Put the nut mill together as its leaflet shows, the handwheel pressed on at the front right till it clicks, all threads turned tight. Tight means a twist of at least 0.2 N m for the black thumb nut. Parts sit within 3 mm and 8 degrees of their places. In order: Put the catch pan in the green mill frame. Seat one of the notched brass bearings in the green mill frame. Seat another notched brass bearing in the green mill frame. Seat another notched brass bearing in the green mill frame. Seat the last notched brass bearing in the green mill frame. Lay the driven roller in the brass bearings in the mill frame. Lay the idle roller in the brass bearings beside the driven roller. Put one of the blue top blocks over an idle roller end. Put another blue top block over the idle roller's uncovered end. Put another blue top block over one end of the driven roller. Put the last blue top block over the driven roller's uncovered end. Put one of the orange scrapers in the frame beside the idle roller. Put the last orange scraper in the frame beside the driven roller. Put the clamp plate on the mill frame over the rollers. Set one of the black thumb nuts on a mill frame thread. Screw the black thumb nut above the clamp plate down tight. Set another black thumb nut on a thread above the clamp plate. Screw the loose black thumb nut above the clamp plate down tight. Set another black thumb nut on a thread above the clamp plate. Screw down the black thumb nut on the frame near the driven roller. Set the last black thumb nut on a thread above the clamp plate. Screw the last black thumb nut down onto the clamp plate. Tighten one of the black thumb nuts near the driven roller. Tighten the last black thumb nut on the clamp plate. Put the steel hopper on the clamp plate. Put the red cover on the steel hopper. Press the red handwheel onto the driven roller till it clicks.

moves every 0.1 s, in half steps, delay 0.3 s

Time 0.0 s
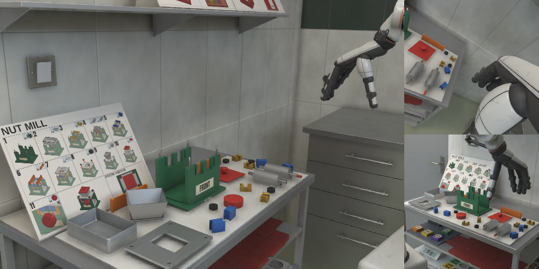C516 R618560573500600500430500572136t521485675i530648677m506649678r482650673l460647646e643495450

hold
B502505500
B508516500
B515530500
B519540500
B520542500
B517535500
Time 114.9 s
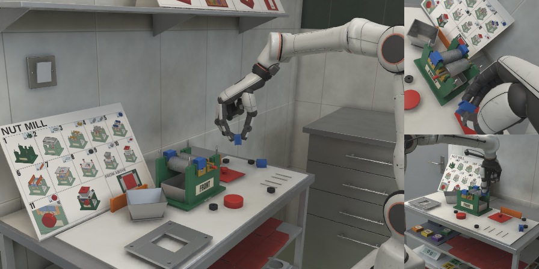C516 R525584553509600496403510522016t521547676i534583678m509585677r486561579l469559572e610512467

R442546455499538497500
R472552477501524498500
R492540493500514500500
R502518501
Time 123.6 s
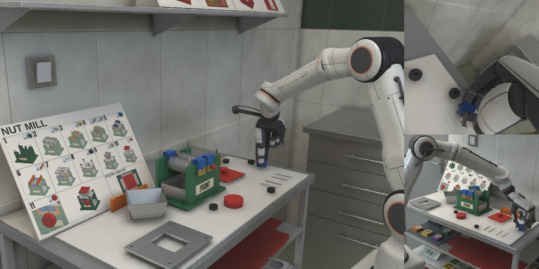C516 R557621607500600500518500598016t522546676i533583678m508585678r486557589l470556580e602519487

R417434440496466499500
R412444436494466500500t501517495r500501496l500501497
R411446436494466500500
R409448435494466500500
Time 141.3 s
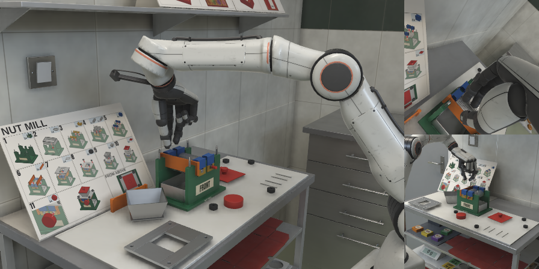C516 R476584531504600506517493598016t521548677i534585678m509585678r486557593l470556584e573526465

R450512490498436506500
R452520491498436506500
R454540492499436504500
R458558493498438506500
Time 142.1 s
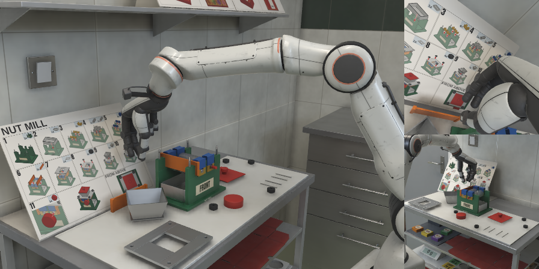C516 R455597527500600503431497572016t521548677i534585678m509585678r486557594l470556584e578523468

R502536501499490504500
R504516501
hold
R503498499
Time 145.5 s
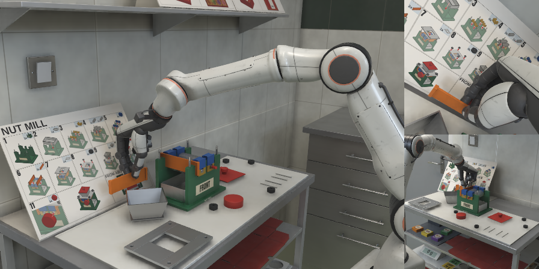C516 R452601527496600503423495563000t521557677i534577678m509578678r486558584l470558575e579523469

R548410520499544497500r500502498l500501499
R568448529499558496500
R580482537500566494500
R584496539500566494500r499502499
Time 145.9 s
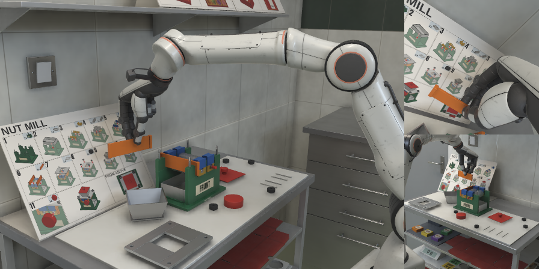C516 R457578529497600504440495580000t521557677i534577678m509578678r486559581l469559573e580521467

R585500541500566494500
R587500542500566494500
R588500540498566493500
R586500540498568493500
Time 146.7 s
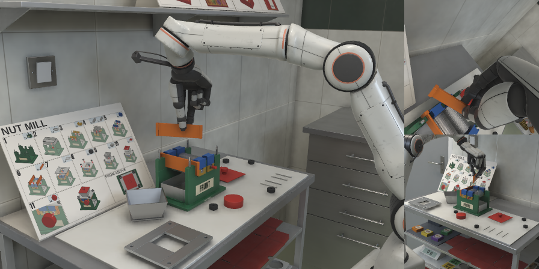C516 R492576545504600501533498594000t521557677i534577678m509578678r485561579l469560573e578523470

R517542506498516493500
R506524502499506496500
hold
R504498499
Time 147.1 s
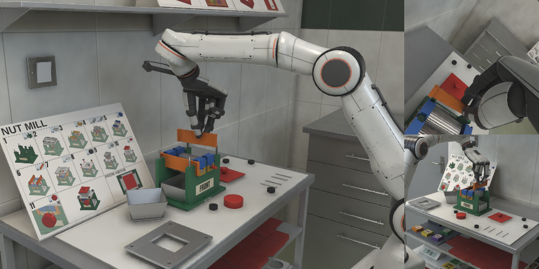C516 R501585549507600499557497582000t521557677i534577678m509578678r485561579l469560573e575526474

hold
hold
R503502499501502498500
R503504499
R501504498501502496500
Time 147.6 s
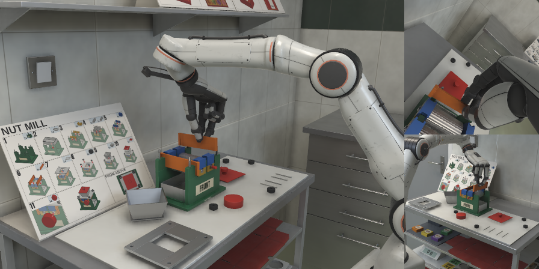C516 R501586549508600499558496582000t521557677i534577678m509578678r485561579l469560573e575527474

R503504499
R501508498501502498500
R503510499
R505510498
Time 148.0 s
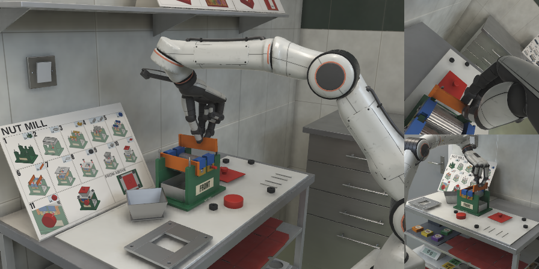C516 R501587549510600500559494581000t521557677i534577678m509578678r485561579l469560573e573528475

R508510496
R507512498
R505512498502500501500
R505512498505500504500
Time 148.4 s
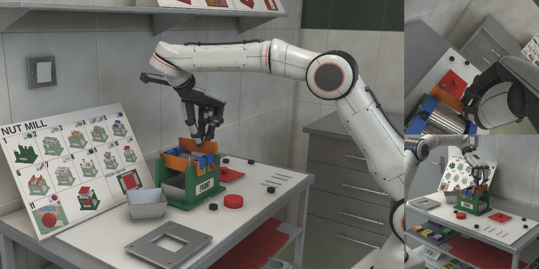C516 R501589549510599500559494580000t521557677i534577678m509578678r485561579l469560573e573527474

R505508498505500508500
R505508498505500508500
R505510498
R504516499501500503500
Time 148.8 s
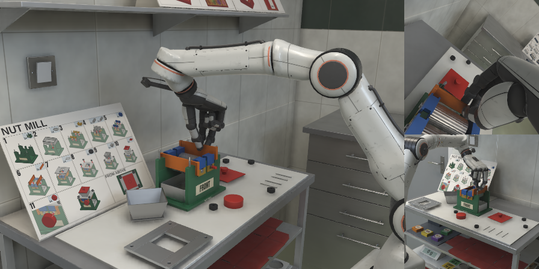C516 R502592548507600503559494580000t521557677i534577678m509578678r485561579l469560573e576526473

R502512501
hold
R503498499
hold
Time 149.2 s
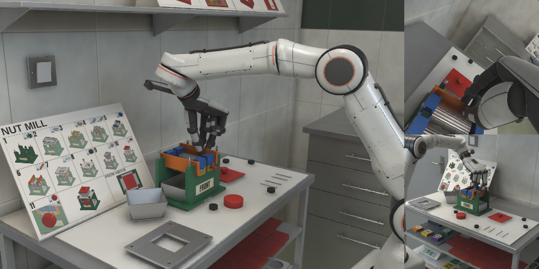C516 R502596548505600504559494580000t521557677i534577678m509578678r485561579l469560573e577525472

hold
Rt502509497i499495498m499495498
Rt501500500i500499500m500499500
Rt500499500i500501500m500501500
Rt500499500i500502500m500502500
Rt500499500i500503500m500503500
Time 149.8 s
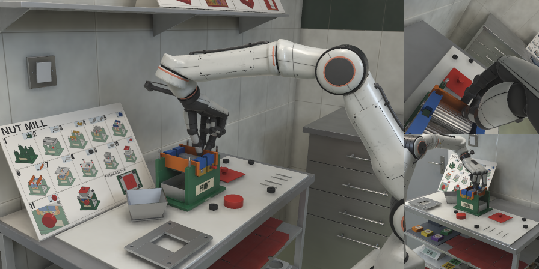C516 R502596548505600504559494580000t522557677i534577678m509578678r485561579l469560573e577524472

Rt500498500i500503500m500503500
Rt500493500i500506500m500506500r500498505l501497503
Ri499504500m500504500l500498504
Rr500497510l501497508
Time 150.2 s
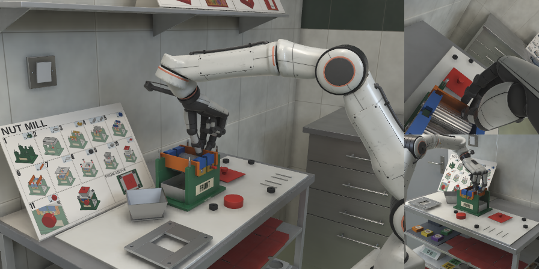C516 R502596548505600504559494580004t522555677i535580678m509580678r485561579l469560573e577525472

Rt500496500r500499506l501499504
R503486499t500496500r500500505l501500502
R503464499r500500503l500500502
R504458501t500499500r500500503
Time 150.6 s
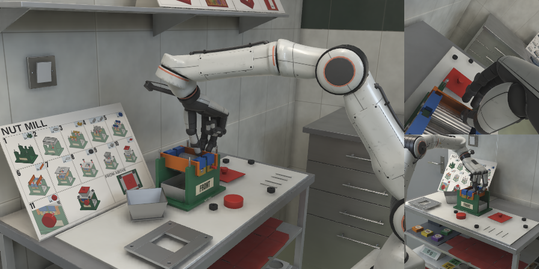C516 R502595548505600504559494580013t522550677i534584678m509585678r486558587l469557579e577524472

R504478499t500501500r500500503
Rt500502500r500499502l501500502
Rr500499502l501500502
hold
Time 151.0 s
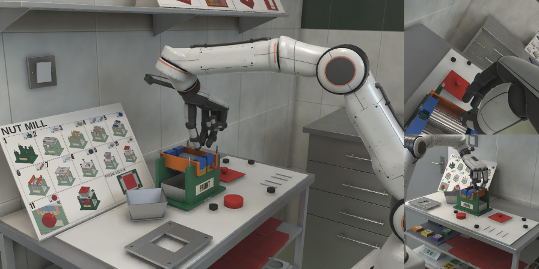C516 R502589548505600504559494580017t521547677i534584678m509585678r486558592l469557581e578524472

R502486494500496500500t500494500i500506500m500506500l501499501
R503464486500486500500t500489500i500512500m500511500l501499501
R500452460500472500500t500489500
R498456423499458502500l500500501
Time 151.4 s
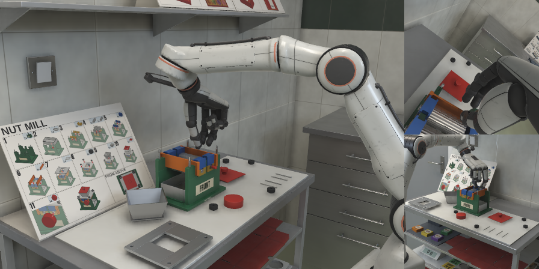C516 R502590548505600504559494580015t522548677i534584678m509585678r486557594l470556583e578524472

R496474392499450502500
R495492379499448502500
R493506378499452502500
R494512381497454501500
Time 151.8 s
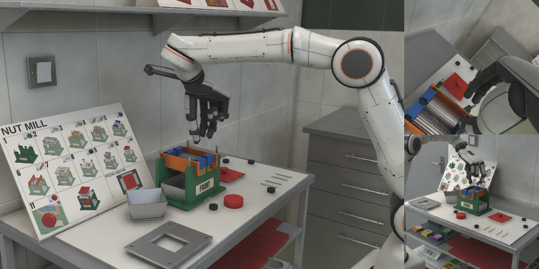C516 R501581536504600505538494592038t521537677i534596678m509596678r486557594l470556584e590516463

R495514379497454501500
R493514378497454501500
R492516380497456501500
R492516380496456501500
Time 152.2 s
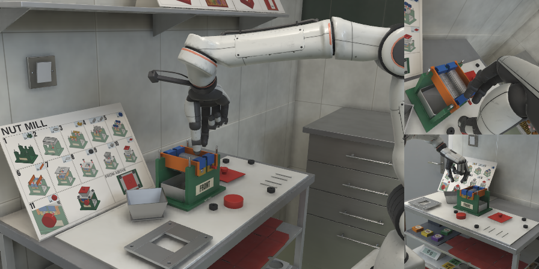C516 R499583510502600506502494600038t521537677i534596678m509596678r486557594l470556585e606512454

R494520381496454501500
R494528383496450501500
R495548392496450501500
R495568407495450502500
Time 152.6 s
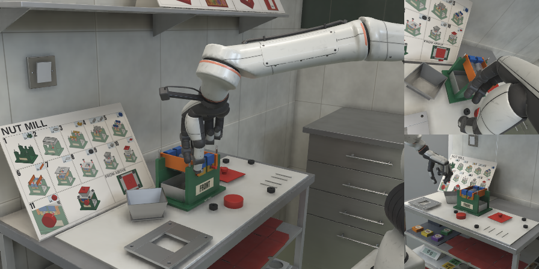C516 R497587484500600506469494595038t521537677i534596678m509596678r486557594l470556585e616510452

R496586428495452502500
R496598452496454501500
R498596471496462501500
R500576487495476502500
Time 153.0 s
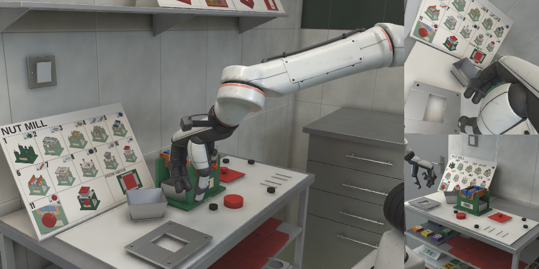C516 R496599462498600505436495577038t521537677i534596678m509596678r486557594l470556585e621510452

R503546499495486502500
R503516503
R501502503
hold
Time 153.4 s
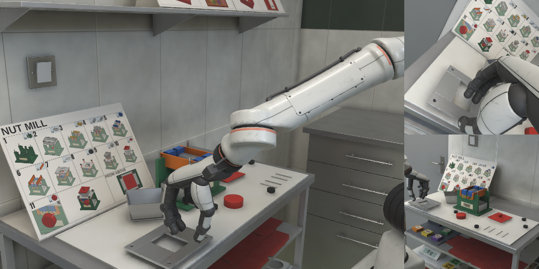C516 R495617456498600503419497559038t521537677i534596678m509596678r486557594l470556585e619510452

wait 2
R501498503
R501498504
hold
R501500503
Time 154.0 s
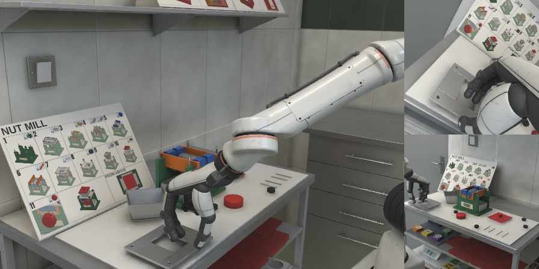C516 R495619456497600502419497558038t521537677i534596678m509596678r486557594l470556585e619510452

hold
hold
R501512503502500501500
R501524503
R502532501
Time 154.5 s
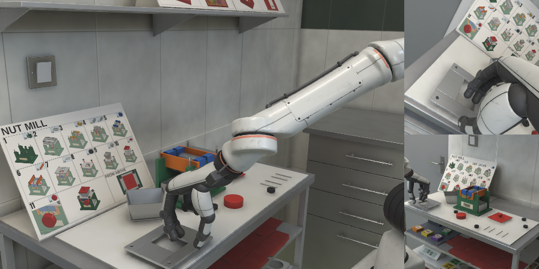C516 R495619456497600502419497558038t521537677i534596678m509596678r486557594l470556585e619510452

R502528501
R502516501500500500500
hold
hold
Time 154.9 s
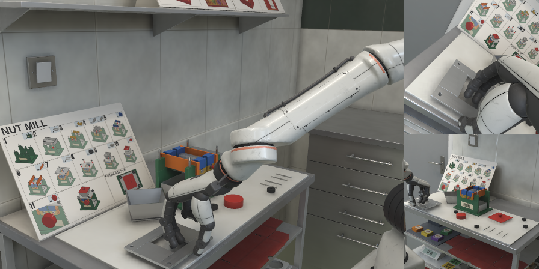C516 R495625456497600503419496558038t521537677i534596678m509596678r486557594l470556585e616510451

hold
hold
R502500501
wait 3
Rt500505500i500495500m500494500
hold
Rt500505500i500495500m500494500
Rt500504500i500495500m500494500
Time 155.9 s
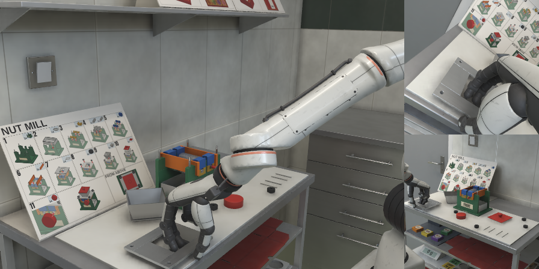C516 R495626456497600503419496558038t521537677i534596678m509596678r486557594l470556585e616510451

Rt500504500i500495500m500499500
Rt500499500i500495500
Rt500508498i499497499m500495498r500500499l501500499
Rt502522493i498490496m499487495r500500496l501500497
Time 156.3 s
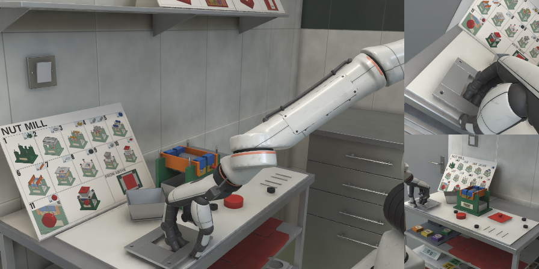C516 R495625456497600503419496558027t522541677i534590678m509589679r486557594l470556585e616510451

Rt504537487i497484494m499481492l501500496
Rt504539485i497482493m499481491r500500496
R502484501m499480491r500500496l501501496
R502460501t504538485r500500496
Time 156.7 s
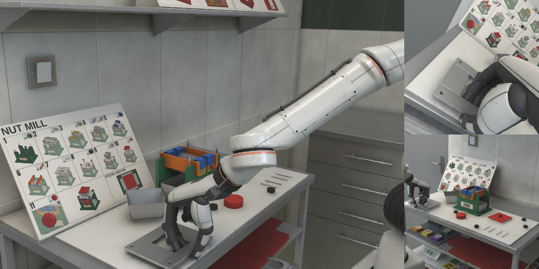C516 R495626456498600503419496558023t521543676i533588678m509588678r486557591l470556582e615510451

R502428505i498481493r500501496l501501497
R502400511r500501496l500501497
R505382527
R506382547r500501496l500501497
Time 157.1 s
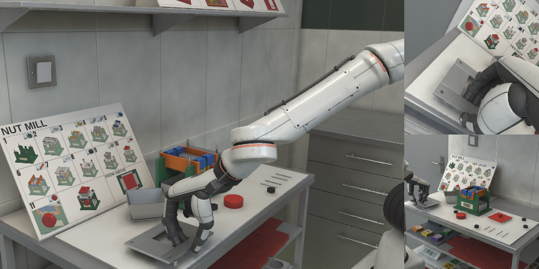C516 R495618457498600503419497558023t522544676i533588678m509588678r486557587l470557578e620510452

R509396569
R512418591r499501497l500501497
R514438609
R514458620r499502498l500501498
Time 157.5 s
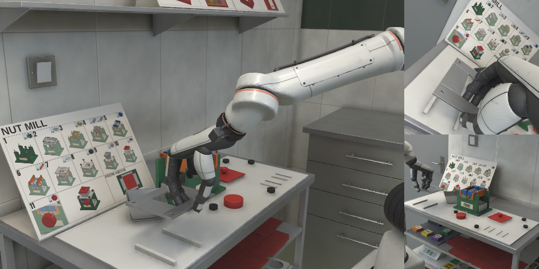C516 R496595466497600502418497558023t522544676i534588678m509588678r486558582l470558574e629511452

R515472622
R516480627
R515482624t504537486r500502499
R516484627
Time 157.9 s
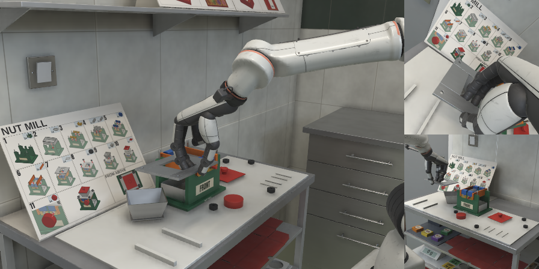C516 R499586490498600501418498558023t522544676i534588678m509588678r486560580l469559572e630511450

R516490627
R515498622
R513510600
R508522571
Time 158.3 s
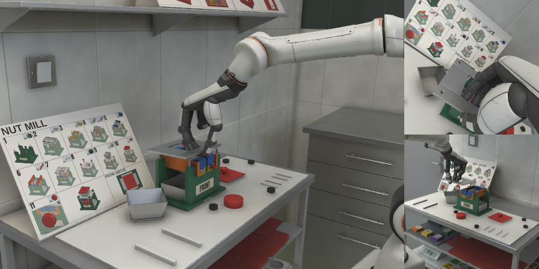C516 R501583517498600501418498558023t522544676i534588678m509588678r486561579l469559572e623510451

R505524538
hold
R503500499
hold
